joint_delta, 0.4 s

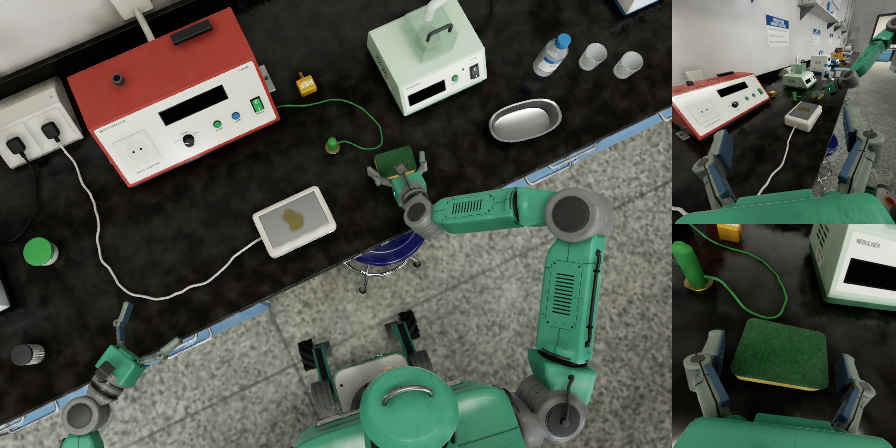R joints 109 27 43 109 23 56 120, 635 -196 23, 83 1 -55, 1 -100 0, 116. L joints 96 111 80 127 -9 -33 103, 396 413 229, 65 -76 -7, -74 -65 18, 116. Torso joints 225. Base. Camera 265 52 1389, 19 -4 -98, -28 -96 -1

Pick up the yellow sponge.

R499497501498506505500456 B500500500
